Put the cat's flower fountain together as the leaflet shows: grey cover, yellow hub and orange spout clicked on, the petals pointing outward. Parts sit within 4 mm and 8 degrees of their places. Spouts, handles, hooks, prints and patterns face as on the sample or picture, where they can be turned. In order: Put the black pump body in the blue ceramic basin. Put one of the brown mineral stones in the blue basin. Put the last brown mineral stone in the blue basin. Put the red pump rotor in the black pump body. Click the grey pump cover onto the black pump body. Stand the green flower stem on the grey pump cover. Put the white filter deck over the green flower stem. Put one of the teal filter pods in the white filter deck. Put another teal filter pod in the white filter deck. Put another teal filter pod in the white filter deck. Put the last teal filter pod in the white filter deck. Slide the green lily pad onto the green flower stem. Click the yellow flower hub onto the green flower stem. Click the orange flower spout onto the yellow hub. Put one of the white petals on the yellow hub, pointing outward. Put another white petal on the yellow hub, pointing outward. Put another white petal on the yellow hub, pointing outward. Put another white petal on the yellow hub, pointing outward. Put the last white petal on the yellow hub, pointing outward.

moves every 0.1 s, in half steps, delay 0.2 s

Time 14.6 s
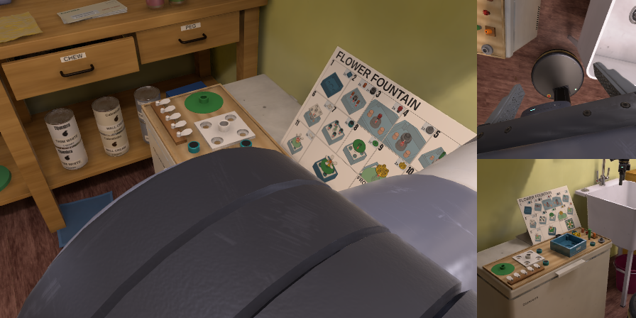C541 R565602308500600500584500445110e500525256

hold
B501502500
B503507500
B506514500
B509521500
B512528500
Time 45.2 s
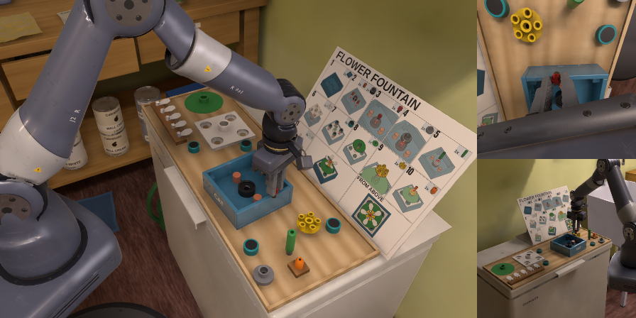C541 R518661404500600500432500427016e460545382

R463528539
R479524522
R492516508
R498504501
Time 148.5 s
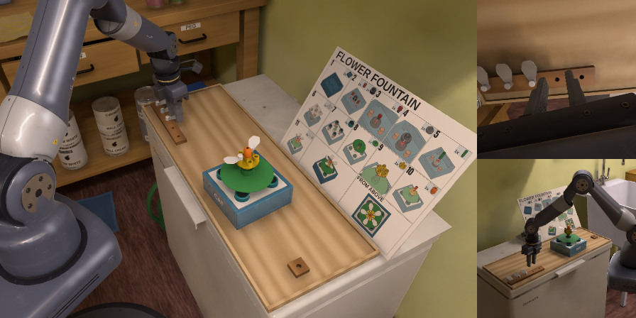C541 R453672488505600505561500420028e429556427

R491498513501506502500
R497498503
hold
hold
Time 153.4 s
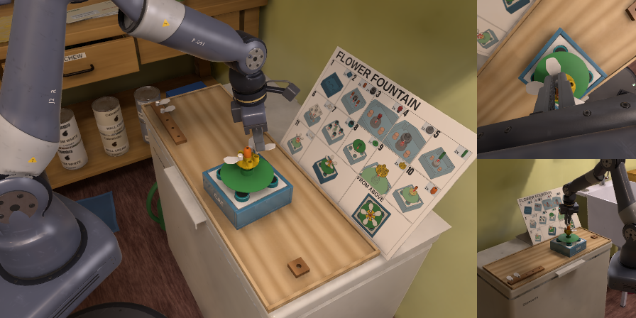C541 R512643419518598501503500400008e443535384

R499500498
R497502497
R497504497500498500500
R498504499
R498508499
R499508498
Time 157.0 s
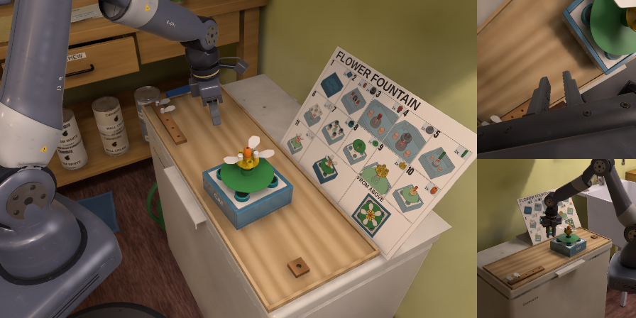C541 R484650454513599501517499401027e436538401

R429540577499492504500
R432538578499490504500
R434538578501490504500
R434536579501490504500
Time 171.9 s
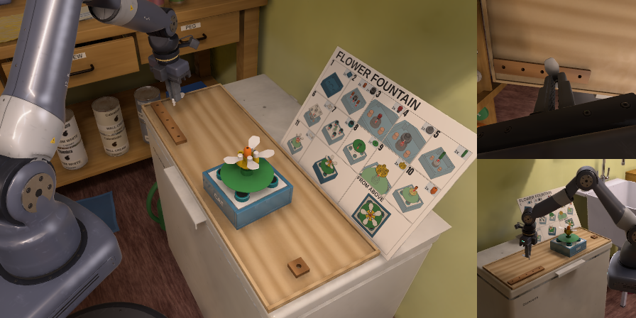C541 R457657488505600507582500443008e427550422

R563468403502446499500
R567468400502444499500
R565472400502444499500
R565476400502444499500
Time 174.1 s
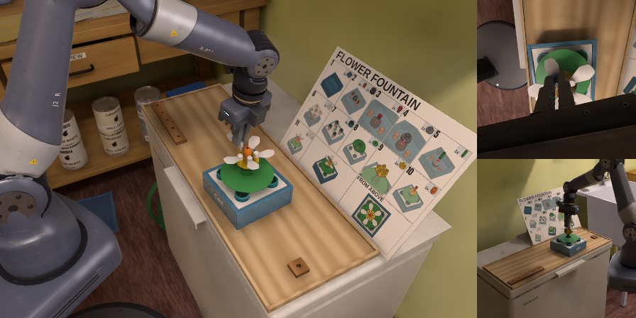C541 R500643423487598512571501570008e446536383

R499502498
R500506500
R500510500
R498510501
R498508501
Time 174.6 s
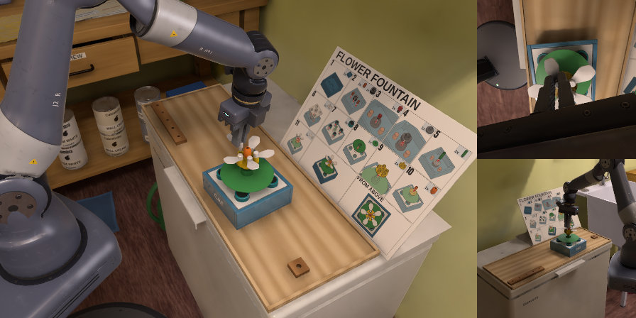C541 R500644423487598512571501570008e447536384

R500508500
R499508498
R499510498
R499512498
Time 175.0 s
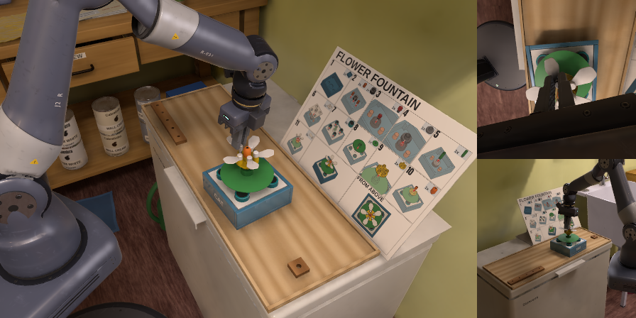C541 R500646423487598512571501570008e448537384

R499514498
R499514498
hold
hold
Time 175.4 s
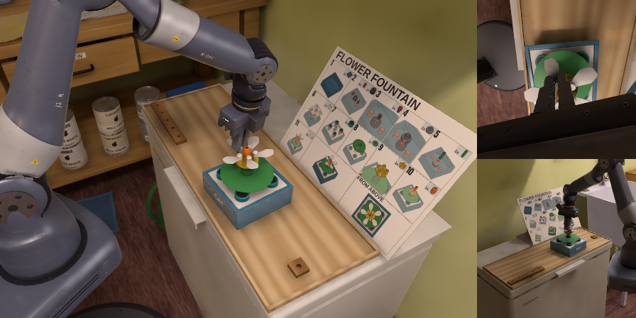C541 R500647423487598512571500570008e448538384

hold
R499504498500498500507
R499500498
hold
R499496498
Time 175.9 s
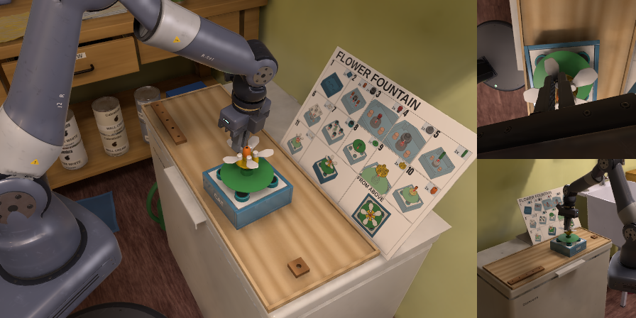C541 R500648423487598512571500571008e448538385

R499492498
R501480496499502498540
R508450483497500495540
R515420469494500493540
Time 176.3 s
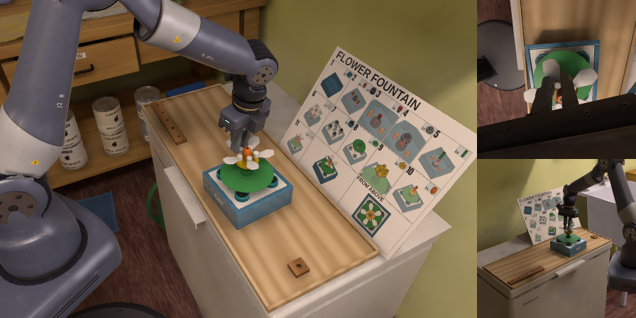C541 R500647423487598512571501571015e448538384

R520410458489500490540
R521418453486500487540
R520440459488500487540
R516466467489500490540
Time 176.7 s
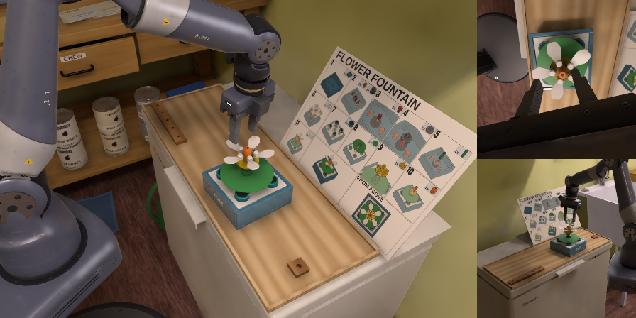C541 R503632417492599507571500571051e441533379

R509486481
R503496495498500499500
R500500500
hold
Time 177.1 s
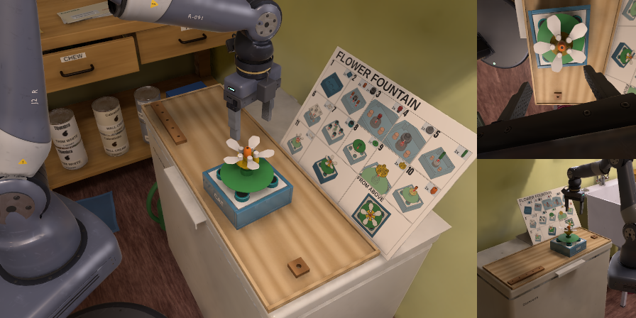C541 R506623410500600500571500570087e437530377

hold
hold
hold
hold
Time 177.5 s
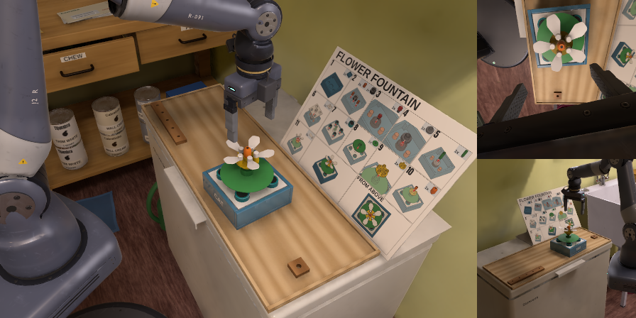C541 R506623410500600500571500570100e437530377

hold
hold
hold
hold
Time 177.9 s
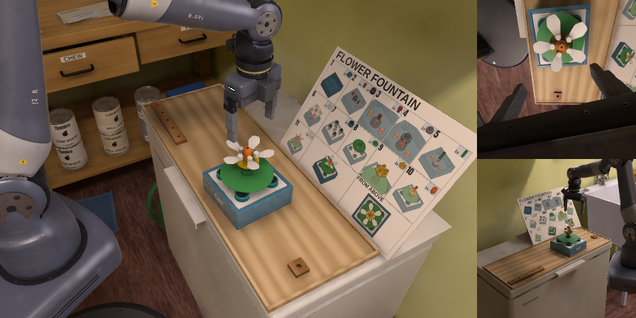C541 R506623410500600500571500570100e437530377

hold
hold
hold
hold
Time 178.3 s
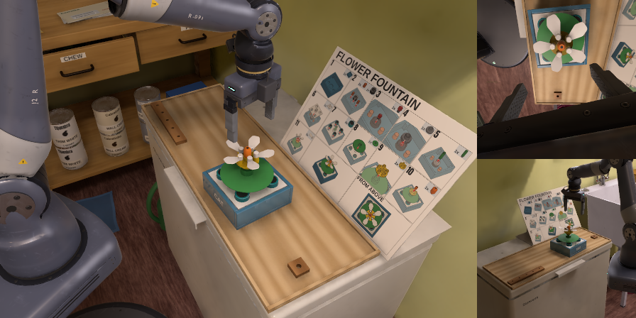C541 R506623410500600500571500570100e437530377

done
